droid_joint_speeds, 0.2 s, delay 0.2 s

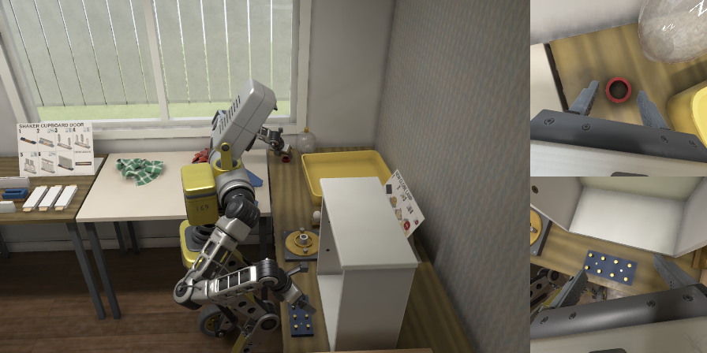R joints -50 23 81 138 -91 92 -31, 187 -437 161, 55 15 -82, 26 -97 0, 110. L joints 78 83 -107 84 -130 43 75, 444 624 42, 41 45 -80, 73 -68 0, 64. Torso joints 349. Base. Camera -136 -1310 1231, 20 81 -55, 97 -24 -1

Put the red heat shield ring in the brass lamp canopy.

[0.00, 0.00, 0.00, 0.00, 0.00, 0.00, 0.00, 0.00, -0.05, -0.08, -0.01, -0.12, 0.03, -0.07, 0.00, 0.42, 0.000, 0.000, 0.000, 0.00]
